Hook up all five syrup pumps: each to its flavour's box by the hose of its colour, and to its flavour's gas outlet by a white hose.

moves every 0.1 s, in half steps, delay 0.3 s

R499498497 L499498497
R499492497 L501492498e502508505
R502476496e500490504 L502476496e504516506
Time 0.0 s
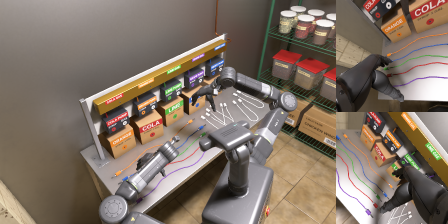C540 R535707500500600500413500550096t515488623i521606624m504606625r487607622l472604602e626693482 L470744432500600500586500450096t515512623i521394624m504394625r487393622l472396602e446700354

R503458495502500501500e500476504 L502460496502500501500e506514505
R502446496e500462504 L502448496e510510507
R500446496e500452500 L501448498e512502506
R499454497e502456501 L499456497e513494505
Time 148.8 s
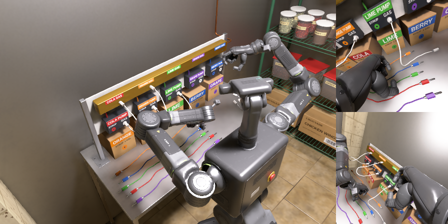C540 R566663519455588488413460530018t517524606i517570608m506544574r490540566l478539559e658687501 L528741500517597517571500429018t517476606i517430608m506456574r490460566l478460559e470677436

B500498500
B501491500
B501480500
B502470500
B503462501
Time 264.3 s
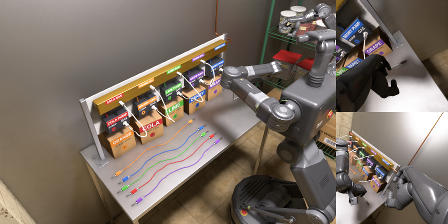C540 R661663604454588488414459529018t517524606i517570608m506544574r490540566l479539559e755686588 L625741582503600503571500430018t517476606i517430608m506456574r490460566l479461560e571683526

hold
hold
hold
hold
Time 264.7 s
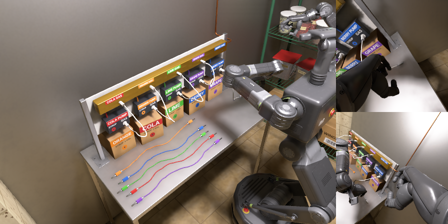C540 R664663607454588488413459529018t517524606i517570608m506544574r490540566l479539559e757686590 L628741585504600503571500430018t517476606i517430608m506456574r490460566l479461560e573683529

hold
hold
hold
hold
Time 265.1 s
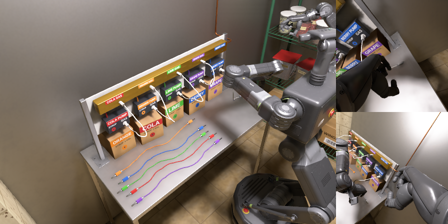C540 R664663607454588488413459529018t517524606i517570608m506544574r490540566l479539559e758686590 L628741585504600503571500430018t517476606i517430608m506456574r490460566l479461560e574683529

L506518492e502528505
L511542488e505558507
L503568495e503590504
L487578511e500602496
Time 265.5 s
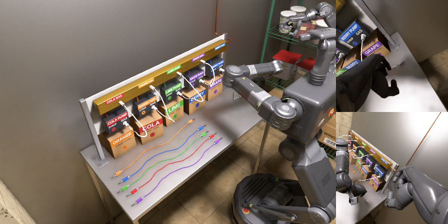C540 R664663607454588488413459529018t517524606i517570608m506544574r490540566l479539559e758686590 L628741585504600503571500430018t517476606i517430608m506456574r490460566l479461560e574683529

L465576534e495598488
L447554556e494568486
L443536563502500501500e497542489
L447524558e502536492
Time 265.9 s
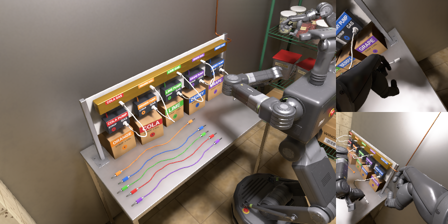C540 R664663607454588488413459529018t517524606i517570608m506544574r490540566l479539559e758686590 L629754585504600503571499430018t517476606i517430608m506456574r490460566l479461560e574699529

L458514546e503526495
L466508534e503510499
L482502518
L493498505
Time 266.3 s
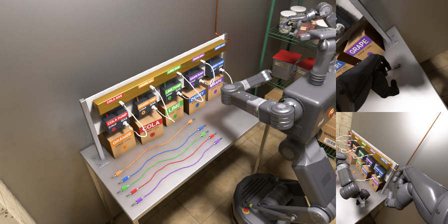C540 R664663607454588488413459529018t517524606i517570608m506544574r490540566l479539559e758686590 L618763597503600503571500430018t517476606i517430608m506456574r490460566l479461560e573711526

hold
hold
hold
L496502500496496503500
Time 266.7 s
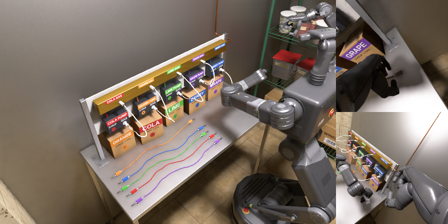C540 R664663607454588488413459529018t517524606i517570608m506544574r490540566l479539559e758686590 L614765602503600504571500430018t517476606i517430608m506456574r490460566l479461560e573712526

L492508503493494505500
L493512505491492509500
L494512504491490509500
L495512502491490509500
L495514502491492509500
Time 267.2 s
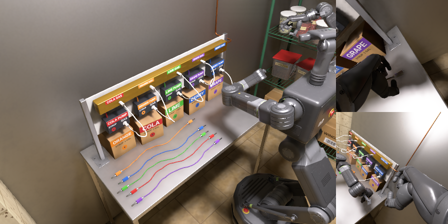C540 R664663607454588488413459529018t517524606i517570608m506544574r490540566l479539559e758686590 L613766602501600501573500431018t517476606i517430608m506456574r490460566l479461560e574712527

L496522500492492507500
L496530500493494505500
L496528498e518528500
L496522498e512530495
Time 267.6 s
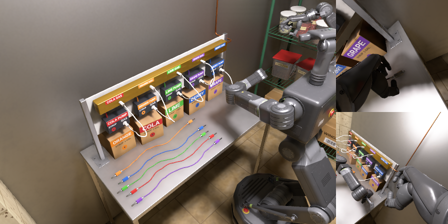C540 R664663607454588488413459529018t517524606i517570608m506544574r490540566l479539559e757686590 L611769603494600493578500437018t517476606i517430608m506456574r490460566l479461560e580712530

L497512496
hold
hold
hold
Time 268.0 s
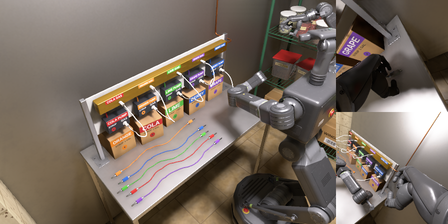C540 R664663607454588488413459529018t517524606i517570608m506544574r490540566l479539559e757686590 L611775603493599490579500438018t517476606i517430608m506456574r490460566l479461560e583717530

Lt500495500i500505500
hold
Li500505500
Li501505500
Li501505500
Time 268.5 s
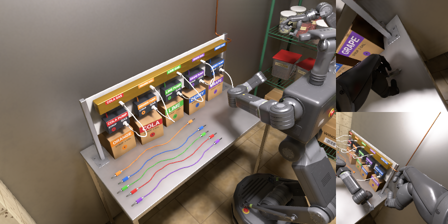C540 R664663607454588488413459529018t517524606i517570608m506544574r490540566l479539559e758686590 L611775603493599491579500438015t517474606i517432608m506456574r490460566l479461560e583718530

Lt501498500i501505500
Lt500497500i500505500
Lt500496500i500505500
Lt500496500i500505500
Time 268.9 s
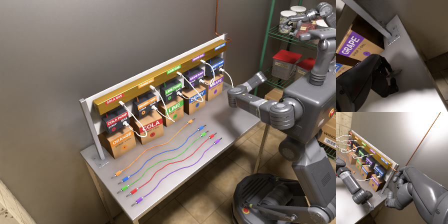C540 R664663607454588488413459529018t517524606i517570608m506544574r490540566l479539559e758686590 L611775603493599491579500438009t517471606i518438608m506456574r490460566l479461560e583718530

Lt500500499i500501499
Lt501498498i501503497m500500499r500500499l500499499
Lt501495497i501505496m500500497r500500497l501500497
Ll501500497
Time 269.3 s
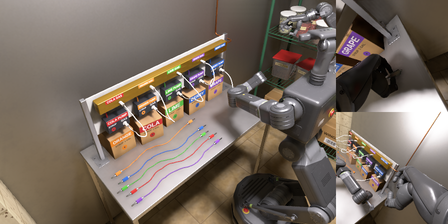C540 R664663607454588488413459529018t517524606i517570608m506544574r490540566l479539559e758686590 L611775603493599491579500438004t517468607i518442609m506456574r490460566l479461560e583718530

Lt500495498i501506498m500500497r500500497l501499497
L499500497505500496500t500495498m500500497r500500497l501500497
L499504497512500490500m500500497l500500498
L497508496518500487500i501507497m500500497r500500497l500500498
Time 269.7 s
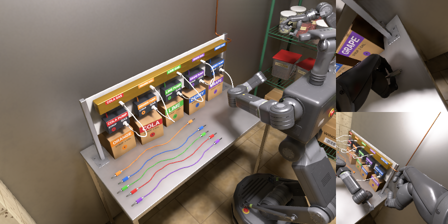C540 R664663607454588488413459529018t517524606i517570608m506544574r490540566l479539559e758686590 L611775603493599491579500438003t518467606i518442607m506456571r490460563l479461557e583718530

L497508496521500486500
L499508497520500483500m500500497r500499497l500499498
L499508497519500485500
L499510497519500485500m500500497l500499498
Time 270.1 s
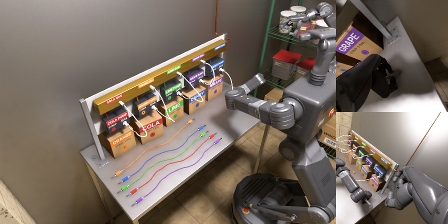C540 R664663607454588488413459529018t517524606i517570608m506544574r490540566l479539559e758686590 L611776603500600500579500438002t518467606i518443608m507456567r491460559l479461554e580720527

L499508497519500485500r499499499
L499508497515500488500
Lm500499499r499499499l500499499
hold
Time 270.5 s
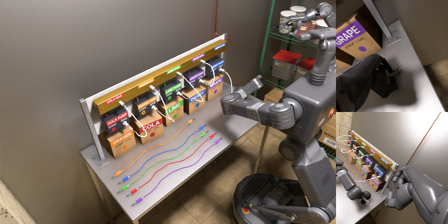C540 R664663607454588488413459529018t517524606i517570608m506544574r490540566l479539559e758686590 L611778603511598514579500438002t518467606i518443608m507456564r491459557l479459552e574724522

hold
Lt500492496i502510495m500500501r500499500
Lt501487493i503514492
hold
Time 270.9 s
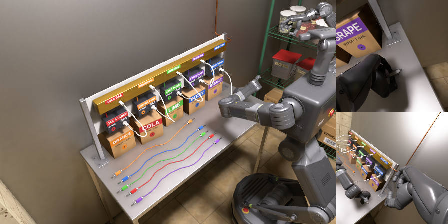C540 R664663607454588488413459529018t517524606i517570608m506544574r490540566l479539559e758686590 L611778604515597519579500438003t518466606i518443608m507455563r490458556l478458551e571726519

Li503515491m500500499
Lt501487493
hold
hold
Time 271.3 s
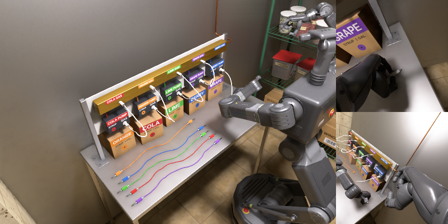C540 R664663607454588488413459529018t517524606i517570608m506544574r490540566l479539559e758686590 L611778604515597519579500438002t518466606i518443608m507455564r490457556l478458551e571726519

L510502485e499498502
L522498471
L528494463
L531490462500500500500
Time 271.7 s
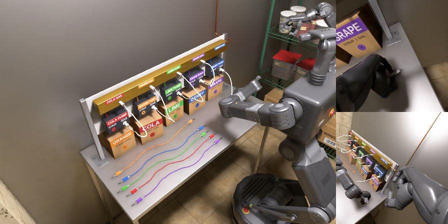C540 R664663607454588488413459529018t517524606i517570608m506544574r490540566l479539559e758686590 L611778603515597519579500438002t518466606i519443608m507455563r490457556l478458551e571726519

L534486457
L538482452e504502502
L539478450e504498505
L539474450e508500506
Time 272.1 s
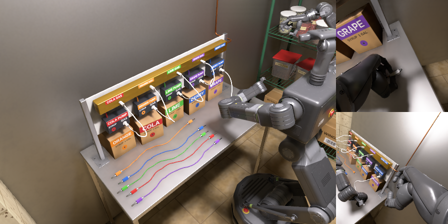C540 R664663607454588488413459529018t517524606i517570608m506544574r490540566l479539559e758686590 L618777596515597519579500438002t518466606i519443608m507455563r490457556l478458551e571727518

L537472449498498499500e511502505
L538466448499496497500e514502507
L536458447498492495500e516502508
L535448446497488489500e516500513
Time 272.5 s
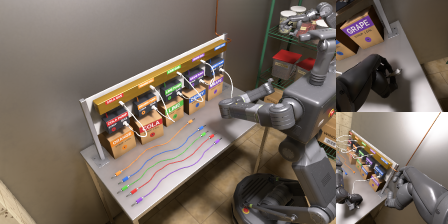C540 R664663607454588488413459529018t517524606i517570608m506544574r490540566l479539559e757686590 L626772586515597519579500439002t518466606i519443608m507455563r490457556l478458551e571728518

L527432448495484484500e507474522
L517418455492478480500e499444529
L502412470491474478500e489422526
L489412483490472475500e479414519
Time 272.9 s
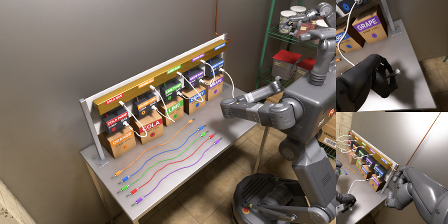C540 R664663607454588488413459529018t517524606i517570608m506544574r490540566l479539559e758686590 L634763575519596519583495444002t518466606i519443608m507455563r490457556l478458551e574728520

L477412497490470475500e471416508
L468414506490470475500e469416500
L461416514492472476500e464410491
L458422516492472476500e463410481
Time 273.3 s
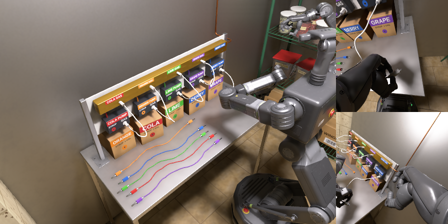C540 R664663607454588488413459529018t517524606i517570608m506544574r490540566l479539559e758686590 L634745569531593519589478461002t518466606i519443608m507455563r490457556l478458551e571714524

L459428519497470476500e467414476
L460438520501470476500e468426470
L461446518503470477500e470436467
L463446519505470478500e476436468
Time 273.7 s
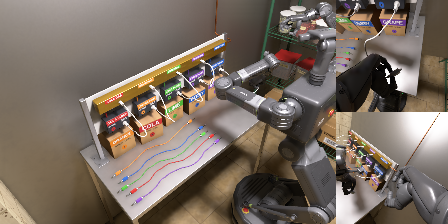C540 R664663607454588488413459529018t517524606i517570608m506544574r490540566l479539559e757686590 L628730572541589521590463480002t518466606i519443608m507455563r490457556l478458551e563696522

L462452521505468478500e479448471
L461452523506468476500e482472473
L461450523505470478500
L459456524505470478500
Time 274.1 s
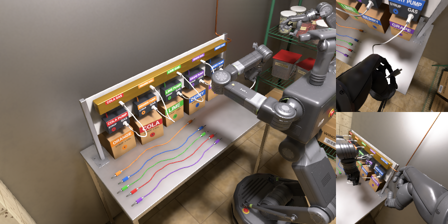C540 R664663607455588488413459529018t517524606i517570608m506544574r490540566l479539559e758686590 L619717577551579534584446501002t518466606i519443608m507455563r490457556l478458551e557682515

L458456525507468479500
L459454528507468479500
L458454530507470479500
L458458530507470479500
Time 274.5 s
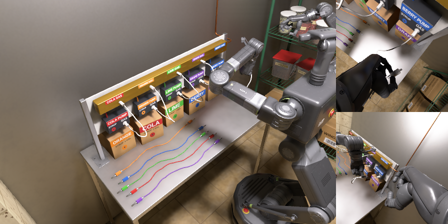C540 R664663607454588488413459529018t517524606i517570608m506544574r490540566l479539559e758686590 L613708582553571546574434515002t518466606i519443608m507455563r490457556l478458551e553678510

L457462532506470480500
L457464532505474482500
L457466536504478484500
L456470538503482486500
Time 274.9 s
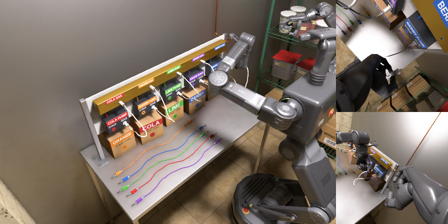C540 R664663607454588488413459529018t517524606i517570608m506544574r490540566l479539559e758686590 L604698590551560561558423527002t518466606i519443608m507455563r490457556l478458551e552677508

L462480534
L470488527501496498500
L484494514
hold
